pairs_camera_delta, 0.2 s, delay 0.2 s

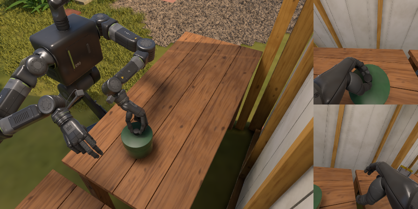R -226 159 822, 50 69 52, 43 33 -84, 73, tips 15 3 124, 24 91 126, 6 91 125, -10 40 66, -22 39 60. L -91 116 999, 0 95 31, -100 -2 5, 21, tips 15 -28 124, 24 -64 125, 7 -64 125, -10 -43 56, -22 -42 50. Base. Camera 1792, -3 -68 -73

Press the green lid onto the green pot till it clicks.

R: position x=+0 y=+0 z=+0 grip=+1 thumb thumb_x=+0 thumb_y=+0 thumb_z=+0 index index_x=+0 index_y=+0 index_z=+0 middle middle_x=+0 middle_y=+0 middle_z=+0 ring ring_x=+0 ring_y=+0 ring_z=+0 little little_x=+0 little_y=+0 little_z=+0 | L: position x=-1 y=+5 z=+6 grip=-15 thumb thumb_x=+3 thumb_y=-28 thumb_z=-10 index index_x=-2 index_y=+15 index_z=-5 middle middle_x=-1 middle_y=+15 middle_z=-7 ring ring_x=+0 ring_y=+0 ring_z=+0 little little_x=+0 little_y=+0 little_z=+0 | base forward=+0 left=+0 turn_left=+0.0
